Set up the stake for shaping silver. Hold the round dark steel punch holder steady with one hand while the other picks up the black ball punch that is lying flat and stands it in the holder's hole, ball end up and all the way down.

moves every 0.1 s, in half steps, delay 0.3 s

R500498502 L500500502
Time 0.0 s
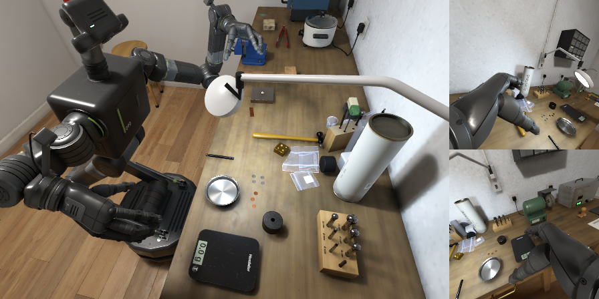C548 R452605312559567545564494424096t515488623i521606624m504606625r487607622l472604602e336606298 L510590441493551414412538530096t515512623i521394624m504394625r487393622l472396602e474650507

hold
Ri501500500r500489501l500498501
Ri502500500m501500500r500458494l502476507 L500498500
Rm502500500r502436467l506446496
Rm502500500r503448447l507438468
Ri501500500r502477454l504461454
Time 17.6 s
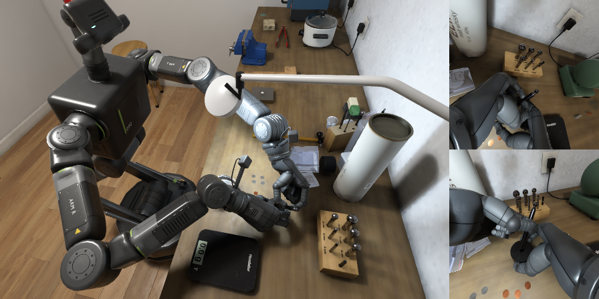C548 R530654332546577545570500429049t515513625i524576625m506577626r490543556l478542551e422630290 L535640323466553422410458511000t517464606i519445608m506455562r490457556l478458551e479601426

L498504502493500497500
L497502503486500493500e518514527
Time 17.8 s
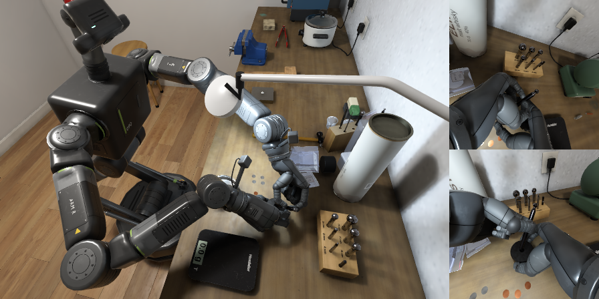C548 R530654332546577545570500429049t515513625i524576625m506577626r490543556l478542551e422630290 L535641323466553422410458511000t517464606i519445608m506455562r490457556l478458551e479601426

L495498505479500490500
L496492509479498490500
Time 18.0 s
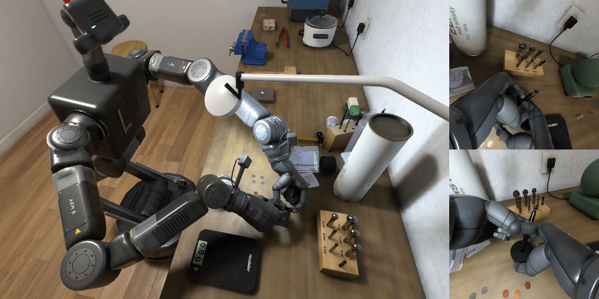C548 R530654332546577545570500429049t515513625i524576625m506577626r490543556l478542551e422630290 L535642323466553422410459511000t517464606i519445608m506455562r490457556l478458551e479602426

L494492510481498490500
Rt504530493i498485497 L492492510484500491500
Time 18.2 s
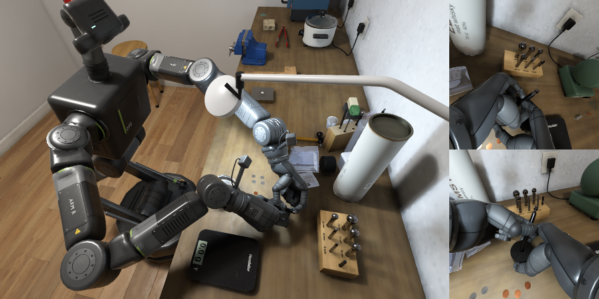C548 R530654332546577545570500429049t515513625i524576625m506577626r490543556l478542551e422630290 L535642323468549419408462514000t517464606i519445608m506455562r490457556l478458551e482603431

L492492510484500491500
L492494512484500491500
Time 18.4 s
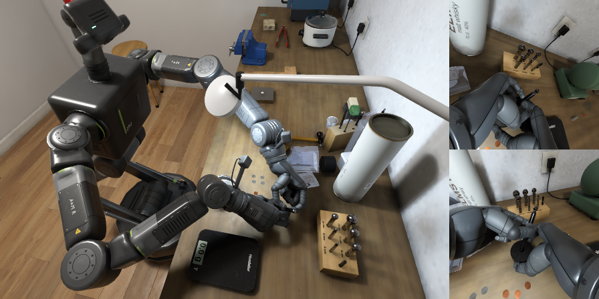C548 R530654332546577545570500429049t515513624i524576625m506577626r490543556l478542551e422630290 L535642323470544415407466515000t518464606i519445608m506455562r490457556l478458551e484601435

Rt504532493i498484497m500484495 L492492512484500491500
L494494511484500491500
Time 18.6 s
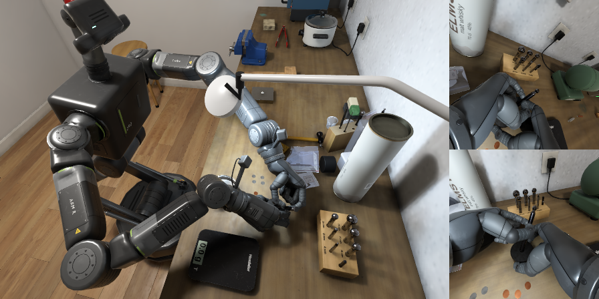C548 R530654332546577545570500429049t515513624i524576625m506577626r490543556l478542551e422630290 L534641324471541414406469517000t518464606i519445608m506455562r490457556l478458551e485601436

L492494510484500491500
L492494510484500491500
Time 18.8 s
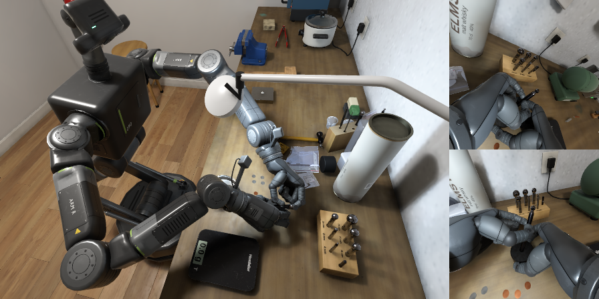C548 R530654332546577545570500429049t515513624i524576625m506577626r490543556l478542551e422630290 L534641324472537411405473518000t518464606i519445608m506455562r490457556l478458551e486601439

L492494510484500493500
L492496512484500493500
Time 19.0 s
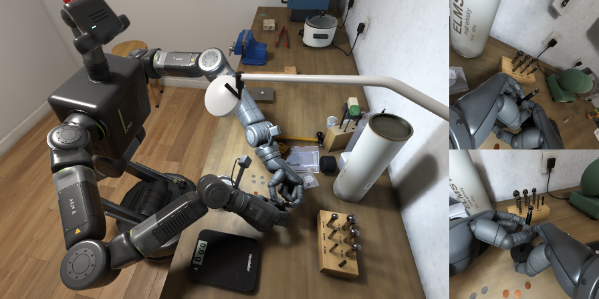C548 R530654332546577545570500429049t515513624i524576625m506577626r490543556l478542551e422630290 L534640325474532409405478520000t518464606i519445608m506455562r490457556l478458551e487600441

L492496512484500491500e507518513
Rt504531494 L490496510484500491500e507526515
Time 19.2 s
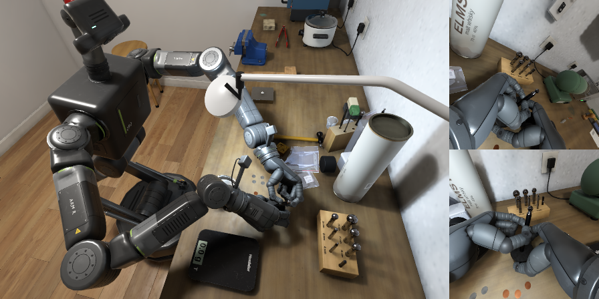C548 R530654332546577545570500429049t515513624i524576625m506577626r490543556l478542551e422630290 L533639326474528407404482521000t518464606i519445608m506455562r490457556l478458551e487600443

L492496510484498491500e508532517
L492496510484500491500e508538517
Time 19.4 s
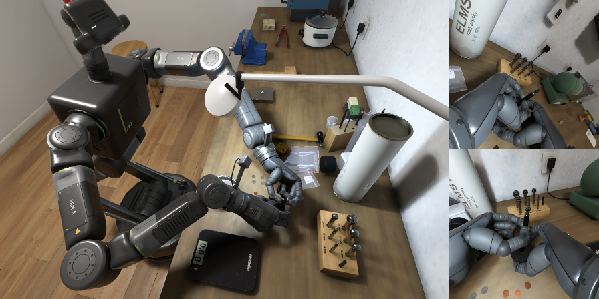C548 R530654332546577545570500429049t516513624i524576625m506577626r490543556l478542551e422630290 L533639327475524406404484522000t518464606i519445608m506455562r490457556l478458551e487601443

L492500512486500493500e508540517
L493498514488500492500
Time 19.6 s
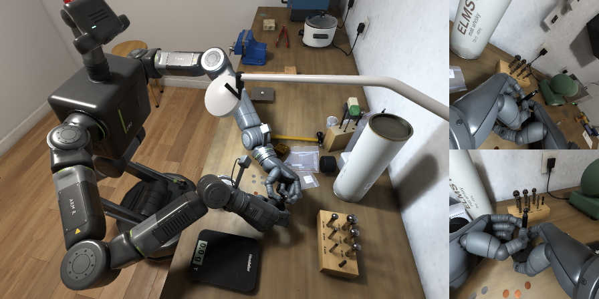C548 R530654332546577545570500429049t516513625i524576625m506577625r490543556l478542551e422630290 L532639328476519405403490522000t518464606i519445608m506455562r490457556l478458551e489603446

Rt503532493 L491498514492498493500
L489500515496500493500t501486493i504516487
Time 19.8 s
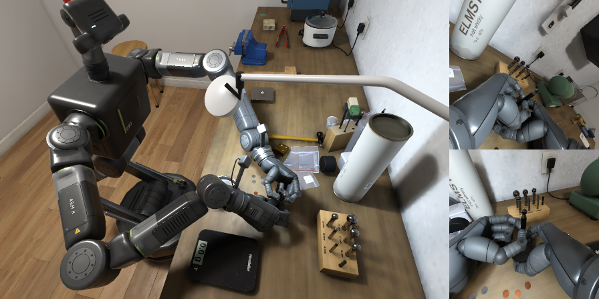C548 R530654332546577545570500429049t516513625i524576625m506577625r490543556l478542551e422630290 L532639328477514404403494523000t518464606i519445608m506455562r490457556l478458551e489607448

L490500512497500495500
L494500510
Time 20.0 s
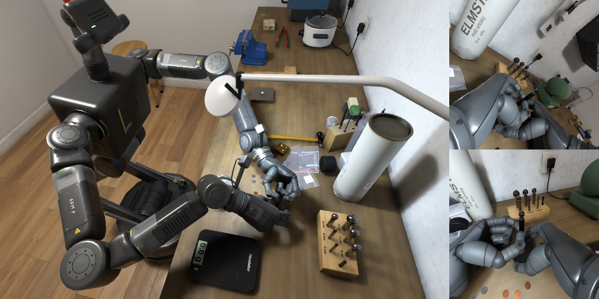C548 R530654332546577545570500429049t516513625i524576625m506577625r490543556l478542551e422630290 L532639329477511403403497522000t518464606i519445608m506455562r490457556l478458551e490608449

hold
hold
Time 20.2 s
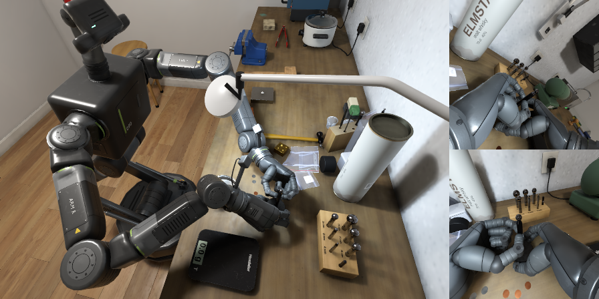C548 R530654332546577545570500429049t516513625i524576625m506577625r490543556l478542551e422630290 L531639331478511403403500522000t517464606i519445608m506455562r490457556l478458551e490608450

hold
hold
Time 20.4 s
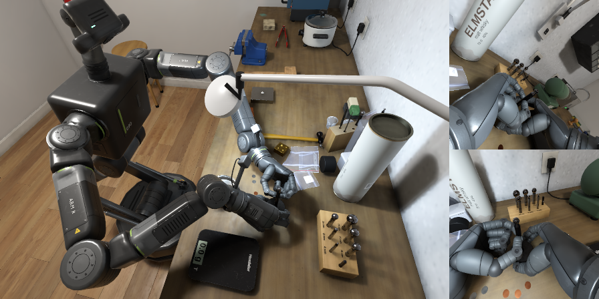C548 R530654332546577545570500429049t516513625i524576625m506577625r490543556l478542551e422630290 L530640331478510403402500522000t517464606i519445608m506455562r490457556l478458551e490609450

hold
hold
L499496504
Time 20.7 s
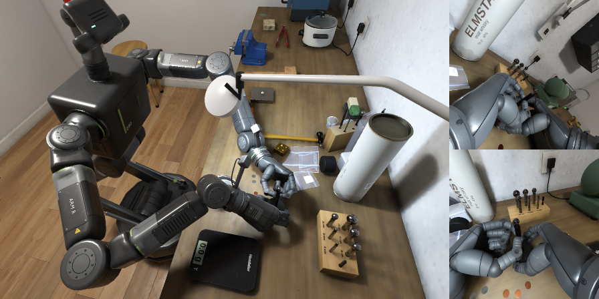C548 R530654332546577545570500429049t516513625i524576625m506577625r490543556l478542551e422630290 L530640331478510403402500522000t517464606i519445608m506455562r490457556l478458551e490609450

hold
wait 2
L497502503502500500500
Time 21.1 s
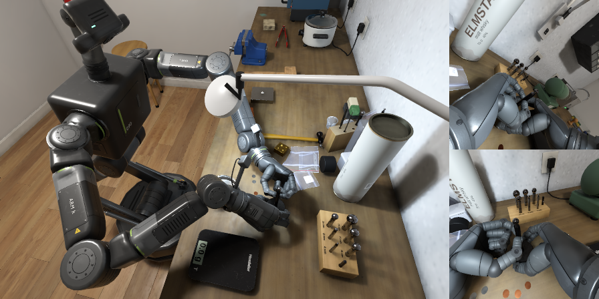C548 R530654332546577545570500429049t516513625i524576625m506577625r490543556l478542551e422630290 L531640331478510403402500522000t517464606i519445608m506455562r490457556l478458551e490609450

L497508503504500499500
L497512503505500497500
L497512503
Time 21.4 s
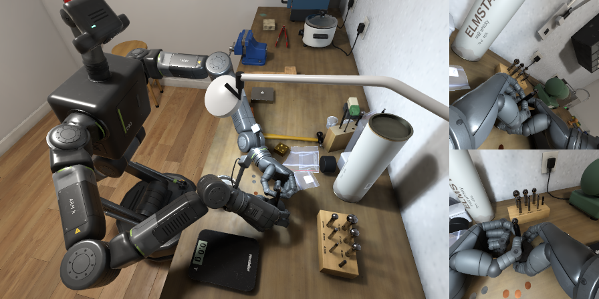C548 R530654332546577545570500429049t516513625i524576625m506577625r490543556l478542551e422630290 L531640331478510403402500522000t517464606i519445608m506455562r490457556l478458551e490609450

L497510503502500500500
L498508502
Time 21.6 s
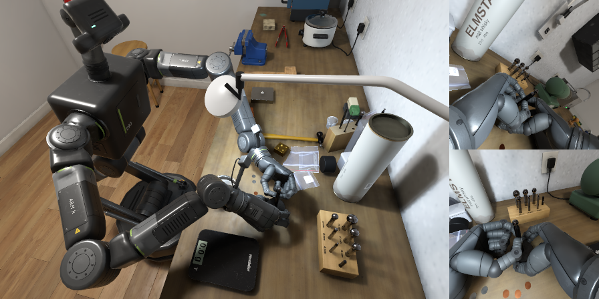C548 R530654332546577545570500429049t516513625i524576625m506577625r490543556l478542551e422630290 L531641331478512403402500522000t517464606i519445608m506455562r490457556l478458551e490609450

L498506502
L497504503
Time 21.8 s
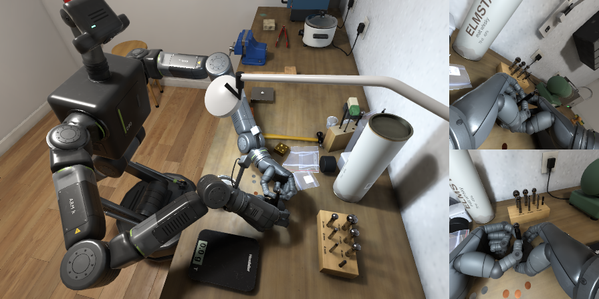C548 R530654332546577545570500429049t516513625i524576625m506577625r490543556l478542551e422630290 L531642331478513403402501522000t517464606i519445608m506455562r490457556l478458551e490609450

hold
L497504503
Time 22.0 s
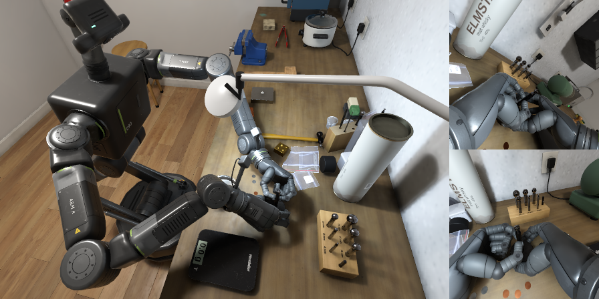C548 R530654332546577545570500429049t516513625i524576625m506577625r490543556l478542551e422630290 L531644331478513403403500522000t517464606i519445608m506455562r490457556l478458551e490610450

hold
R498494500
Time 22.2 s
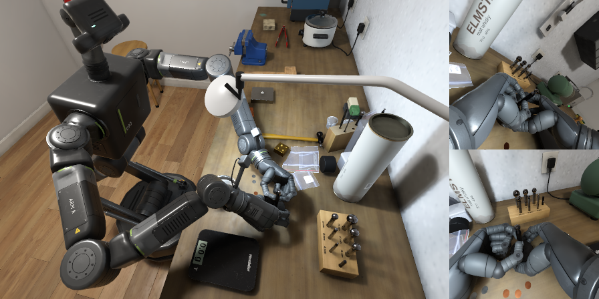C548 R530654332546577545570500429049t516512625i524576625m506577625r490543556l478542551e422630290 L531644331478513403402501522000t517464606i519445608m506455562r490457556l478458551e490611449

hold
Lt500493497i502509494
Lt499500500i500501500
